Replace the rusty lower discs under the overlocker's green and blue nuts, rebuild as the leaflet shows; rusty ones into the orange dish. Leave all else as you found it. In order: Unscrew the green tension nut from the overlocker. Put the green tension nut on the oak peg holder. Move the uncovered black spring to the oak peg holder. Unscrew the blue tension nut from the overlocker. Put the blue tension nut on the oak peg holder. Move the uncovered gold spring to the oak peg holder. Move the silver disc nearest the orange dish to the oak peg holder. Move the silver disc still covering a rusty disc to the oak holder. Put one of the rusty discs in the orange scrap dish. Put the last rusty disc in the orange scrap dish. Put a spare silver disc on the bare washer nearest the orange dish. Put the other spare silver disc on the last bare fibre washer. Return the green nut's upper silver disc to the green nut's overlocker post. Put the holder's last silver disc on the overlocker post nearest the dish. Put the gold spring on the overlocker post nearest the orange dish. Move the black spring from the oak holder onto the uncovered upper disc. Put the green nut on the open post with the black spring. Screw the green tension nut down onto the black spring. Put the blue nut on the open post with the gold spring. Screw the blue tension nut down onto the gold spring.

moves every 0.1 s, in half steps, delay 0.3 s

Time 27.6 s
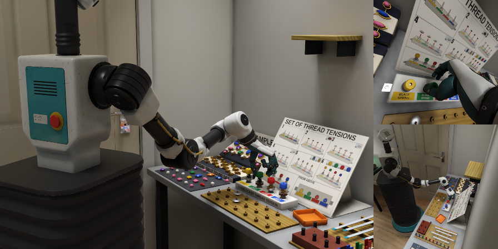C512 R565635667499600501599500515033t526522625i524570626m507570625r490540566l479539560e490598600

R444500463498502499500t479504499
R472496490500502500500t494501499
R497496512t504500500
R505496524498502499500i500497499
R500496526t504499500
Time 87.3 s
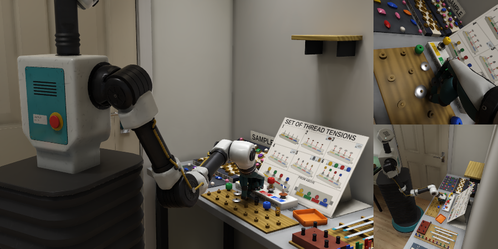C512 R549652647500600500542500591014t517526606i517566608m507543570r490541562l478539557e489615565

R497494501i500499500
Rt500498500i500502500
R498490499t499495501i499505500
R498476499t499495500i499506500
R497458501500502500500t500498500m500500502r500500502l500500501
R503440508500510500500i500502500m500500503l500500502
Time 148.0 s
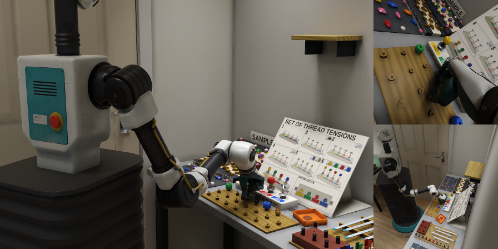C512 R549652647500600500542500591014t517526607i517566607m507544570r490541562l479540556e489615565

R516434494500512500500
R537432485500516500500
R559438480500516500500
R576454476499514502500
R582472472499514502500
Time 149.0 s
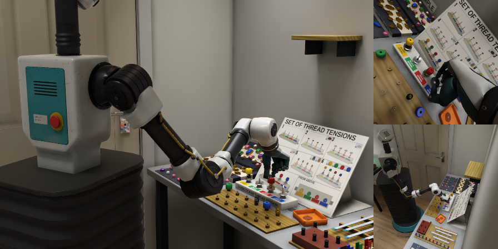C512 R573632640499600500560500580014t517526607i517566607m507544570r490541562l479540556e507605563

R505510498498514499500
R500504500501508498500
hold
hold
hold
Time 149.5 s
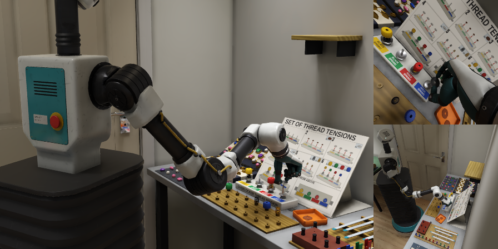C512 R579636638500600500570500572014t517526607i517566607m507544570r490541562l479540556e507605565

R498498499
R497502501
R497504501
R497502501
R496502498
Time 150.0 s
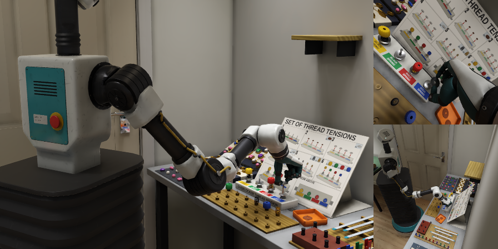C512 R580637638500600500570500571014t517526607i517566607m507544570r490541562l479540556e507605565

R496500498
hold
hold
R497502501
R497506501
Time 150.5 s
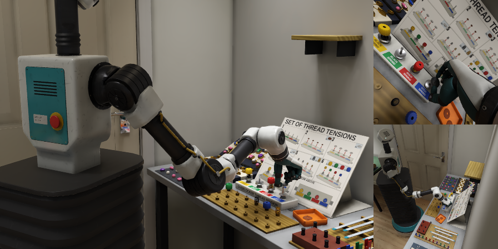C512 R580638638500600500570500571014t517526607i517566607m507544570r490541562l479540556e507605565

R498508499
R496508498
R496506498
R498504499
R498502499
R496500500
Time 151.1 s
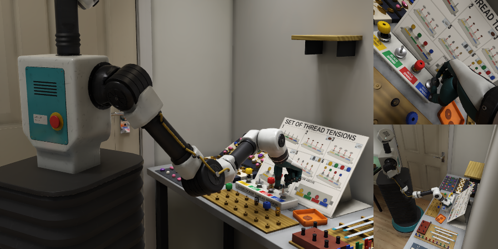C512 R580641638500600500570499571014t517526607i517566607m507544570r490541562l479540556e506606565

hold
R498498499
hold
hold
R498502499
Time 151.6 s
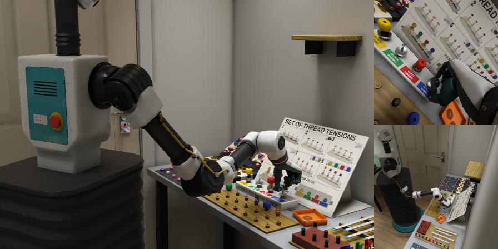C512 R579642638500600500570500571014t517526607i517566607m507544570r490541562l479540556e506606565

R496510498
R496512498
R498510499
R497504501
hold
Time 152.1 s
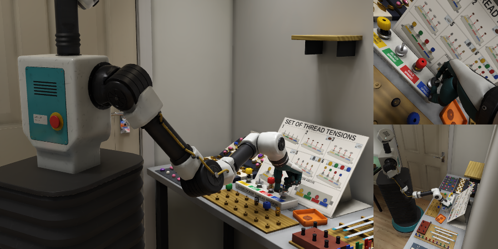C512 R579644638500600500570500571014t517526607i517566607m507544570r490541562l479540556e505606565

hold
hold
hold
hold
hold
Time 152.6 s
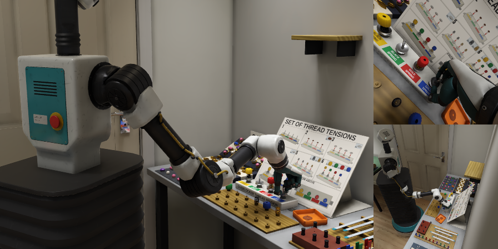C512 R579646638500600500570500571014t517526607i517566607m507544570r490541562l479540556e505606565

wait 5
R498496499
Ri500499500
R498494499t500499500i500501500
R498492499t500496501i500504500
R498484499t499495501i499505500
R496474498t499497500i499505500m500500502r500500502l500500501
R496458498m500500503l500500502
R496446498t500500499r500500502
R492436492500502500500m500500502r500500502
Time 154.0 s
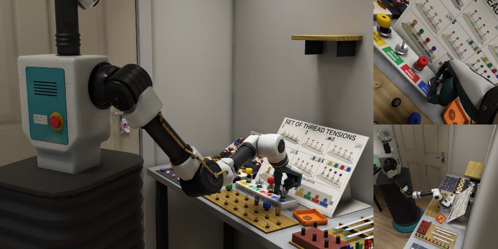C512 R580644638500600500570500571020t517522607i517570607m507544570r490541562l479540556e505606565

R486436483500506500500r500499501l500499501
R475444467500506500500r500499501
R467460455499506502500
R467480455499506502500
R474496465500506500500
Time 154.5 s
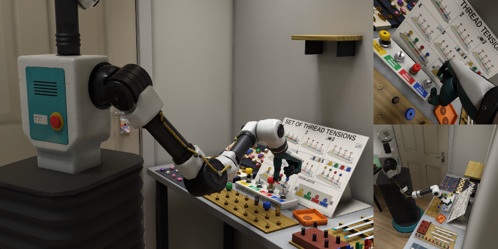C512 R578629635501600501572499569021t517521606i517572607m507544574r490540566l478539559e508605560

R483506478500506500500
R491506490500506500500
R494504498
hold
hold
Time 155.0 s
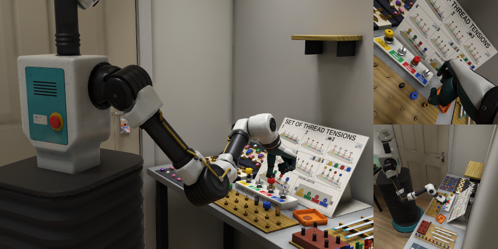C512 R572627626500600500576499565021t517521606i517572607m507544574r490540566l478539559e508606549

hold
Rt500500501i500501502m500500501
Rt501495509i500508511m499501512
Rt501484516i501520517m498514535
Rt501473515i505528513m499537546
Rt498473507m501557536
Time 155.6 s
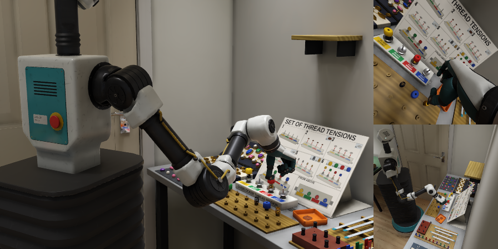C512 R571628626500600500577500564024t517520609i516575612m506543577r490540566l478539559e507606549

Rt499484501i506508500m502546515
Rt498493499i503504499m501527502
Ri502503499m500510499
hold
hold
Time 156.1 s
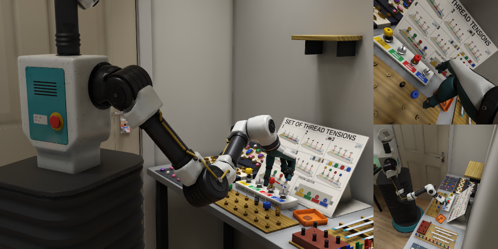C512 R571628626500600500577500564096t516490624i523603625m506600626r490540566l478539559e507606549

R497496492500502500500t500511501i500485501m500488500
R496498485500504500500i500484501m500488500
R495498482500504500500t500514501i500487501m500488500
R493500480500504500500t499512500i500489500m500488500
R494500478498504499500t499512500i500489500m500488500
R494502478498504499500t500512500i500490500m500488500
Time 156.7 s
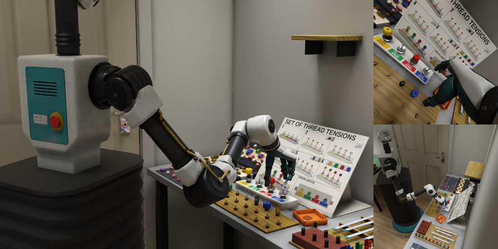C512 R571628624500600500578500563079t516498624i524591625m506595625r490540566l478539559e508606546

R495502481500504500500t500511500i500488500m500488500
R495504481500506500500t500510500i500488500m500488500
R495506481500506500500t500509500i500494500m500489500
R495508482500504500500t500509500i500495500m500495500
R494512484500504500500t500504500m500496500
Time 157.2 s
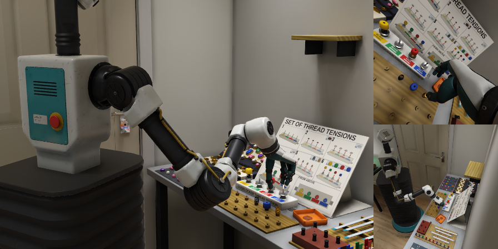C512 R570629619500600500580500560047t515515625i524576626m506578626r490540566l478539559e508605539

R496514485500504500500t500500499m500499500
R497514488500504500500t501504499i500497499m500496499r500500499l501500500
R498514490500506500500t500502500i500500499m500499500r499500500
R497518492i500501500
R496520494500504500500r500500501
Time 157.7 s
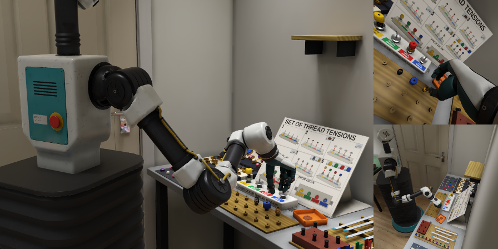C512 R569633613500600500583500556027t515525624i524566626m506567626r490540566l478539559e507604532

R497518497500504500500
R497518497498506499500
R496518498
R498518499500504500500
R498518499
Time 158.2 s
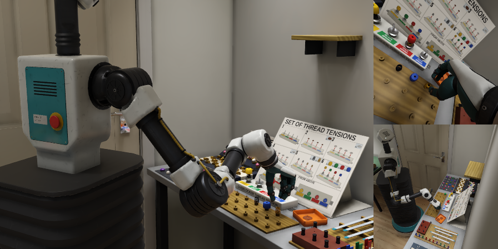C512 R569638611500600500585500553025t515527624i524567625m506566625r490540566l479539559e504606532

R497518501
R497516501
R499514502
R499514502
R497510501
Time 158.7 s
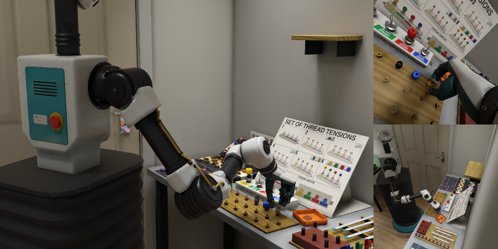C512 R569644611500600500586500550025t515527624i524567626m506566625r490540566l479539559e502608533

hold
R498500499
hold
hold
hold
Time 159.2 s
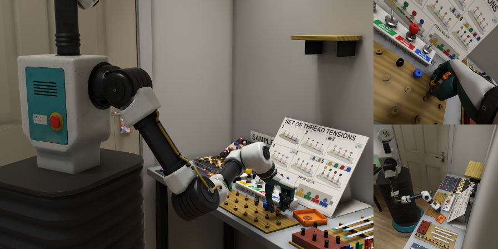C512 R569647611500600500586500551025t515527624i524567626m506566625r490540566l479539559e500609534

hold
R499496502
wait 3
Rt500505500i500495500m500495500
hold
Rt500505500i500494500m500494500
Rt500505500i500494500m500494500
Rt500504500i500494500m500494500
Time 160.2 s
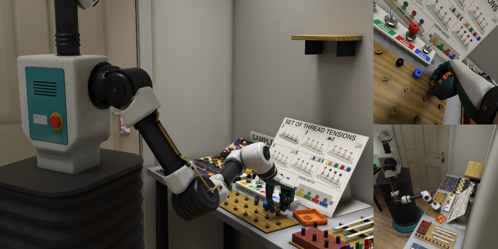C512 R569647611500600500586500551018t515530624i524563626m506563626r490540566l479539559e500609534

Rt500505500i500494500m500494500
Rt500503499i500498499m500499499
Rt501507497i499498498m500498498r500500498l500500498
Rr500500497
Rt500508498i499495499m500496499r500500497l501500497
